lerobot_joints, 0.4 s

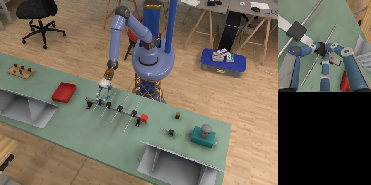R joints 67 31 38 123 35 -15 15, 529 -294 97, 62 -31 -72, -16 -95 27, 18, tips 0 -22 148, 10 4 147, -14 11 151. Torso joints 509. Base. Camera 1473 53 1249, -67 -6 -74, -10 100 1
{"j1.pos": 66.5, "j2.pos": 31.4, "j3.pos": 37.7, "j4.pos": 122.6, "j5.pos": 35.3, "j6.pos": -15.3, "j7.pos": 14.9, "grip.pos": 13, "thumb_x.pos": 0.0, "thumb_y.pos": -22.3, "thumb_z.pos": 148.1, "index_x.pos": 9.8, "index_y.pos": 4.3, "index_z.pos": 146.8, "middle_x.pos": -14.4, "middle_y.pos": 11.3, "middle_z.pos": 151.2, "t1.pos": 509.1, "forward.pos": 0.0, "left.pos": 0.0, "turn_left.pos": 0.0}

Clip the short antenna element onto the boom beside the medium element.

{"j1.pos": 65.5, "j2.pos": 29.6, "j3.pos": 36.7, "j4.pos": 122.5, "j5.pos": 36.7, "j6.pos": -13.6, "j7.pos": 14.5, "grip.pos": 0, "thumb_x.pos": 0.0, "thumb_y.pos": -9.0, "thumb_z.pos": 141.1, "index_x.pos": -2.1, "index_y.pos": -3.2, "index_z.pos": 139.4, "middle_x.pos": -4.9, "middle_y.pos": 0.6, "middle_z.pos": 145.5, "t1.pos": 510.0, "forward.pos": 0.1, "left.pos": 0.0, "turn_left.pos": 0.0}
